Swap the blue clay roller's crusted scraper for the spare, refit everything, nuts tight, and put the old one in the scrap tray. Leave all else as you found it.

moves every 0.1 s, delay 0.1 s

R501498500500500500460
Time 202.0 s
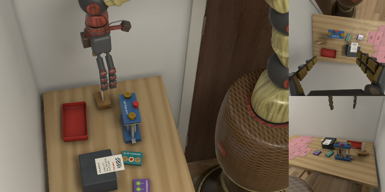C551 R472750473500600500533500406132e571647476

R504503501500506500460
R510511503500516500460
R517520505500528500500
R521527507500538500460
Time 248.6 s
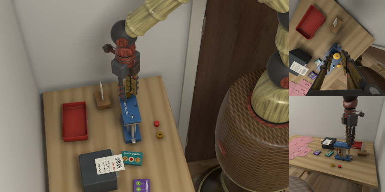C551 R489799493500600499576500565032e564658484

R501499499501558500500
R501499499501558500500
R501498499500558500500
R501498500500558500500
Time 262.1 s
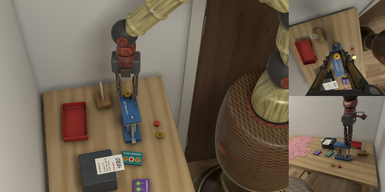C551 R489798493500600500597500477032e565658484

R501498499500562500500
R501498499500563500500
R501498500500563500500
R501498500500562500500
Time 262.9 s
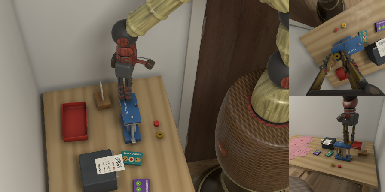C551 R489798493500600500455500410032e565658483

R501498500500562500500
R502498500500562500500
R502498500500562500500
R501498499500562500500
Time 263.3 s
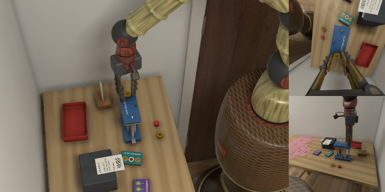C551 R489798493500600500402500479032e565658483

R501498499500562500500
R501498500500562500500
R501499500500562500500
R501499500500562500500
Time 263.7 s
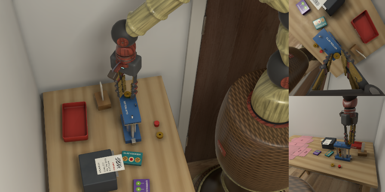C551 R489798493500600500422500563032e565658484

R501499499500562500500
R502498500500558500485
R502498500500537500500
R501498500500511500500
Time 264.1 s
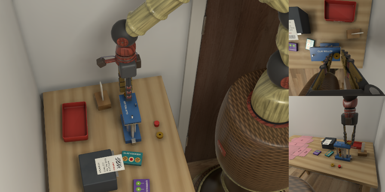C551 R489798493500600500487500599032e565658484

R501498499500478500500
R501498499500452500500
R501498500500440500500
R501498501500438500500
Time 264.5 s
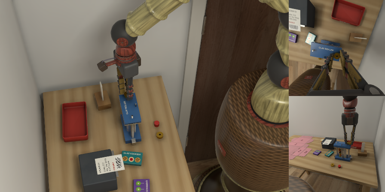C551 R489798492500600500438500578024e565658483

R501498501500438501500
R501498501500438501500
R501498501500438500492
R500498500500437500500
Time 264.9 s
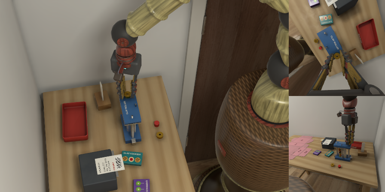C551 R489798492500600500400500501023e565658483

R500498500500437500500
R500498500499438500500
R500498500499438500500
R500498500499438501500
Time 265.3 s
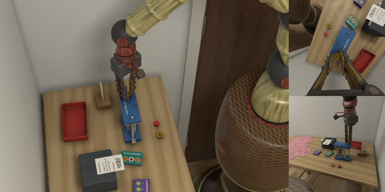C551 R489798492501600500437500422023e565658483

R501498500499438501500
R501498500499438501500
R501498500499438501500
R501498500499438500500
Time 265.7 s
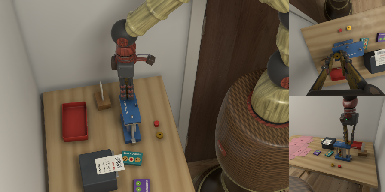C551 R489798493500600500522500402023e565658484

R501498499500438500500
R501498499500438500500
R501498499499438500500
R501498500499437500500
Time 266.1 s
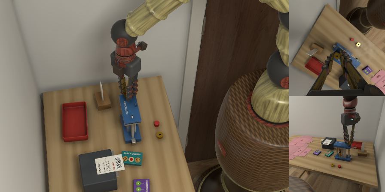C551 R489798493500600500590500456023e565658483

R502498500500437500500
R502497500500438500500
R502497500500438500500
R502496500499438500500
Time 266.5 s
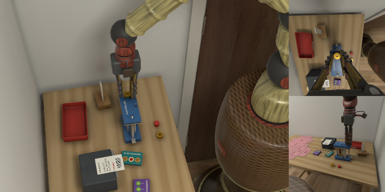C551 R489798492500600500590500543023e565658483

R502496500499438500500
R502495500500442501500
R502495500500462501500
hold
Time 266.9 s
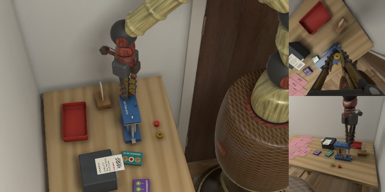C551 R489798492500600500536500593023e566657483

hold
R501495501500500500500
R501498500
hold
hold
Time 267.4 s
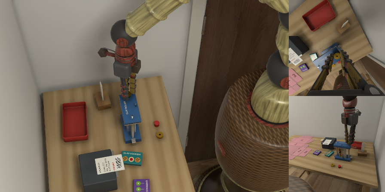C551 R489798492500600500534500594023e565658483

hold
R501499500500500500500
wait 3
R501498500500500500510
R501497500500500500509
R502496501500504500500
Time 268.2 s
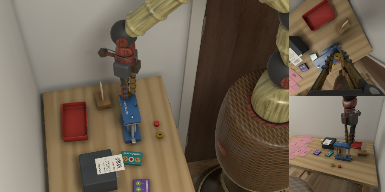C551 R489798492500600500533499594023e565658483

R502496501500525500500
R502497501500547500500
R501499500500559500500
R500499499500561500500
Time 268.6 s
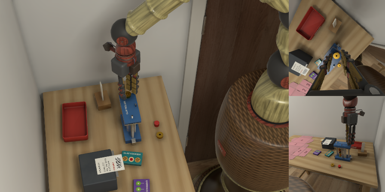C551 R489797493500600500578500562032e565657484

R501499499500562500500
R501499500501562500500
R502499500501561500500
R501499500500561500500
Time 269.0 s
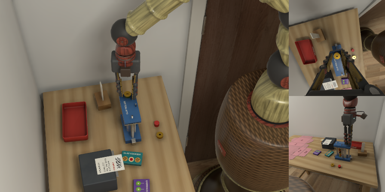C551 R489798493500600500598500478032e565658483

R501499499500562500500
R501499500500562500500
R502499500500561500500
R502499500500561499500
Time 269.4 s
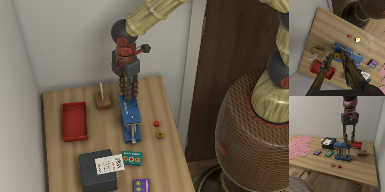C551 R489798493500600500545500411032e565658484

R502499500500561499500
R501499499501562500500
R501499499501562500500
R501498499500557500485
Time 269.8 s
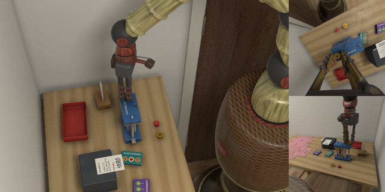C551 R489798492500600500459500409032e565658483

R501498500500536500500
R501498500500510500500
R501499500500478500500
R501499500500453500500
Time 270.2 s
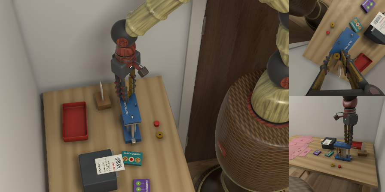C551 R489798492500600500442500418026e565658483

R502498500500441500500
R502498500499439500500
R502498500499439500500
R502498500500438500500
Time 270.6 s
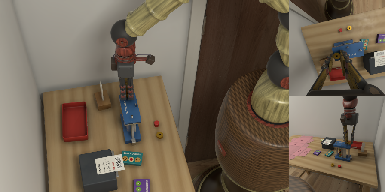C551 R489798492500600500525500403023e565658484

R502498500500438501492
R502498501500438500500
R502498501500439500500
R501498501500439500500
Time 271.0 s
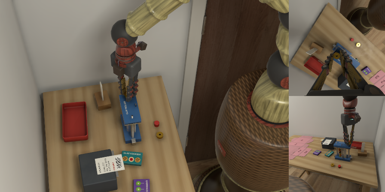C551 R489798492500600500591500458023e565658484

R501498501500438500500
R501497501500438500500
R501497501500438500500
R501496501500439501500
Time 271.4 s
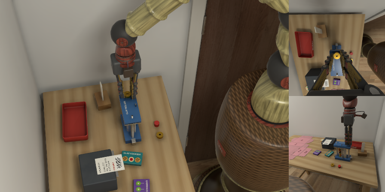C551 R489798492501600500590499544023e565658483

R501496501500439501500
R501496501500442500500
R500497500500463500500
R500498500500486500500
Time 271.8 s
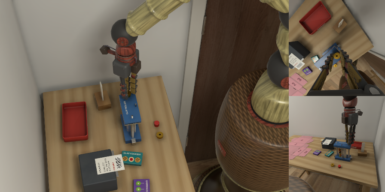C551 R489797492501600500536499593023e565657483

hold
hold
R501489500
R502482500500501500500
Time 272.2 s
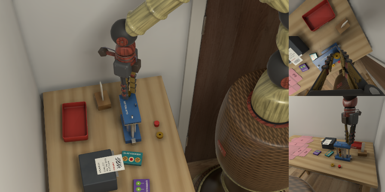C551 R489796492501600500534500594023e566657483

R507483502500509500500
R514492503500520500500
R521500504500533500500
R526505505500542500500
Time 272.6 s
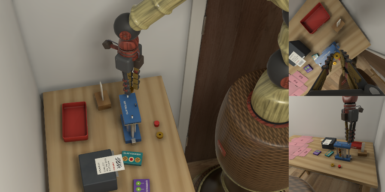C551 R493793494500600500558500582023e571654483

R529506506500545500500
R527507507501544500500
R524520506501538499500
R520536504501531499500
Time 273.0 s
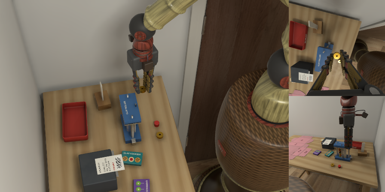C551 R504798497500600500594500533023e576654484

R516547503500526500500
R513549503500522500500
R514548503500520500500
R513545503501518501500
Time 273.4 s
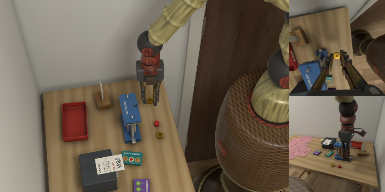C551 R510819498501600500600499499023e565662487

R511536502501514501500
R508527501500509501500
R504517500500505501500
R502510500500502500514
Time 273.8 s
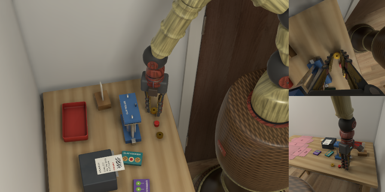C551 R513832499500600500599500484023e558669489

R500503500
hold
hold
R502499499
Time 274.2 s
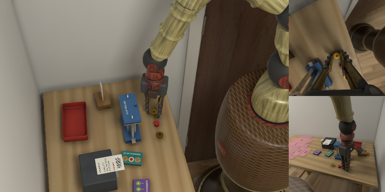C551 R512833499500600500599500484026e557670490

hold
hold
hold
R501498500
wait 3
R500486499500503501536
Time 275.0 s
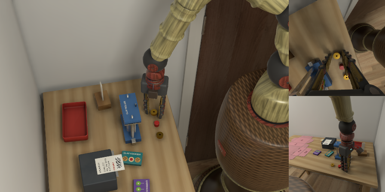C551 R513833499500600500599500484037e557670490

R498472497500509500500
R494459494501524500500
R490454491501539500500
R488451489500547500500
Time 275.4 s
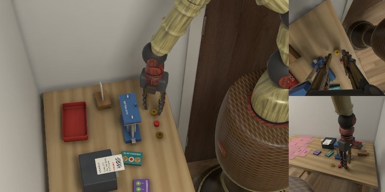C551 R511821497500600501592500461043e566661486

R487450489500549500500
R487451489500549499500
R487453489500548499500
R486462489499548500500
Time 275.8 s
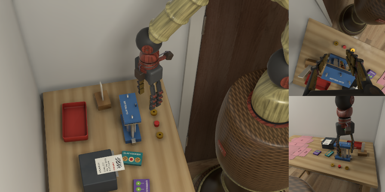C551 R505801493500600501546501411073e576654482

R486472489500549500500
R487483490500549500500
R488490490500548500500
R489496490500548500500
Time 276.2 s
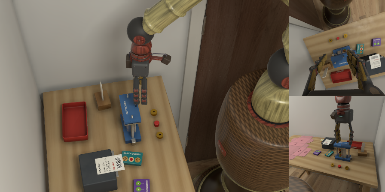C551 R500791488500600501477501403073e577652481

R489499490500548500500
R490501490500548500500
R489501491500548500500
R491503492500544500500
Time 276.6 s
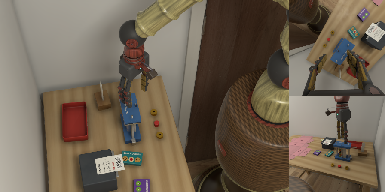C551 R495791484501600501420501440073e572654479

R493507493500538501500
R495516495500523501500
R498523497
R500522499
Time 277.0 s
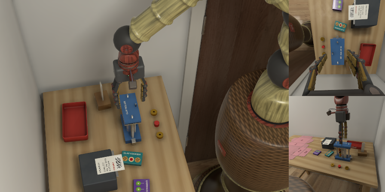C551 R491797481501600500402501480073e567657479

R500514500499500501472
R501505500
R502501500
R502499500500499500500
